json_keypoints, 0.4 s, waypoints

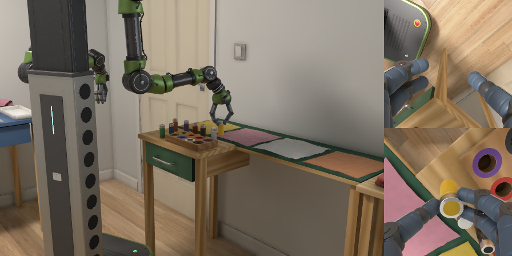R 420 -465 893, 0 0 -100, -58 82 -1, 18, tips 0 -16 145, 12 19 146, -12 19 146. L 360 200 953, 0 0 -100, 94 34 0, 45, tips 0 32 146, 12 -30 147, -12 -30 147. Base. Camera -1338 -1252 1337, 86 46 -24, 47 -88 0
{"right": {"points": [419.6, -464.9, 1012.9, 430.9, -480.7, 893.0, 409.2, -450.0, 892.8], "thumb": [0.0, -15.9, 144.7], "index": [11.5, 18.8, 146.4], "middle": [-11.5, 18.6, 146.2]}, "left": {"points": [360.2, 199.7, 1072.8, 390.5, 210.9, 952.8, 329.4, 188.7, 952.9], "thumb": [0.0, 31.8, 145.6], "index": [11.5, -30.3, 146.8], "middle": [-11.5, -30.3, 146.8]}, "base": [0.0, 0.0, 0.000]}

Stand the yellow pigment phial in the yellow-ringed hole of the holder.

{"right": {"points": [389.6, -381.8, 1027.9, 396.5, -391.4, 908.0, 383.3, -372.7, 907.9], "thumb": [0.0, -4.8, 140.6], "index": [11.5, 9.4, 143.7], "middle": [-11.5, 8.9, 143.3]}, "left": {"points": [360.0, 199.9, 1072.8, 390.7, 211.2, 952.8, 328.9, 188.8, 952.9], "thumb": [0.0, 32.2, 146.0], "index": [11.5, -30.7, 146.8], "middle": [-11.5, -30.7, 146.8]}}
